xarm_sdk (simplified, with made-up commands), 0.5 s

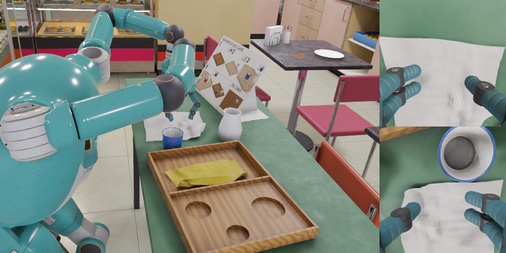R 387 240 901, 0 1 -100, -98 -19 0, 52, tips 0 -35 146, 12 34 147, -12 34 146. L 342 430 899, 1 0 -100, 98 19 1, 52, tips 0 35 146, 12 -33 147, -12 -34 147. Base. Camera 435 -911 1466, -1 88 -47, 100 4 6
right.set_servo_cartesian([387.3, 239.7, 900.9, -179.8, 0.4, -78.9])
right.set_gripper_position(351)
right.move_thumb(0.0, -35.3, 145.9)
right.move_index(11.5, 34.1, 146.7)
right.move_middle(-11.5, 33.7, 146.4)
left.set_servo_cartesian([342.0, 429.5, 898.5, 179.5, -0.1, 101.1])
left.set_gripper_position(348)
left.move_thumb(0.0, 35.0, 145.6)
left.move_index(11.5, -33.4, 146.6)
left.move_middle(-11.5, -34.0, 146.8)
base.move(0.0, 0.0, 0.0)

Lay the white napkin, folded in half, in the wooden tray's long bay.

right.set_servo_cartesian([386.9, 250.4, 891.6, -179.9, 0.3, -77.8])
right.set_gripper_position(354)
right.move_thumb(0.0, -34.8, 145.8)
right.move_index(11.5, 34.5, 146.8)
left.set_servo_cartesian([335.7, 438.0, 889.2, 179.9, -0.3, 100.4])
left.set_gripper_position(349)
left.move_thumb(0.0, 34.6, 145.4)
left.move_index(11.5, -33.5, 146.4)
left.move_middle(-11.5, -34.1, 146.8)
base.move(0.1, 0.1, 0.0)
